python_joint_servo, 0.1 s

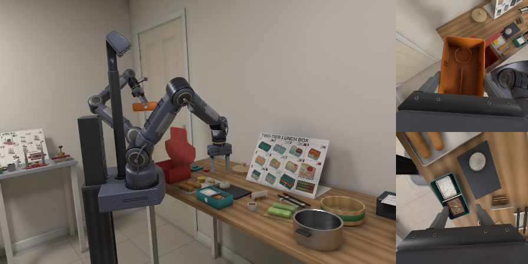R joints 16 32 32 107 -43 59 -53, 438 -172 160, 0 0 -100, 100 7 0, 64. L joints -21 -45 -30 82 -31 106 -42, 136 498 464, 44 -11 -89, -24 -97 0, 96. Torso joints 590. Base. Camera 51 -1419 559, 22 96 -16, 97 -23 -5
right.servo_j([0.273, 0.558, 0.560, 1.860, -0.756, 1.032, -0.934])
right.gripper.move(0.064)
left.servo_j([-0.363, -0.789, -0.519, 1.426, -0.536, 1.855, -0.735])
left.gripper.move(0.096)
torso.move(0.590)
base.move(0.000, 0.000, 0.000)

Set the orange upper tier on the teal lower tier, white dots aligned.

right.servo_j([0.272, 0.561, 0.556, 1.856, -0.757, 1.032, -0.927])
left.servo_j([-0.360, -0.788, -0.512, 1.435, -0.530, 1.852, -0.728])
left.gripper.move(0.093)
